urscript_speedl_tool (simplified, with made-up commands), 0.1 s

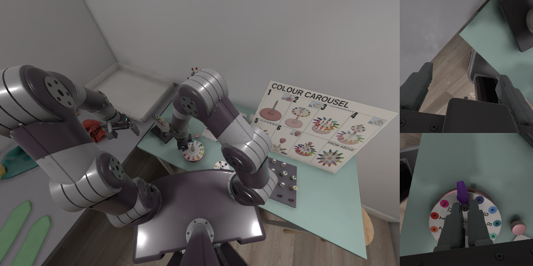R -86 680 306, 0 100 1, -14 -1 99, 11. L -357 563 323, 0 100 1, 99 0 14, 94. Base. Camera 746, 0 86 50, 100 0 0

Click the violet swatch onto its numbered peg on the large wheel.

right: speedl(in_tool([0.011, -0.011, 0.008, 0.03, 0.03, 0.06]), a=5)
right: rq_move(255)
left: speedl(in_tool([0.000, 0.000, 0.000, 0.00, 0.00, 0.00]), a=5)
left: rq_move(0)
set_base([0.000, 0.000, 0.00])
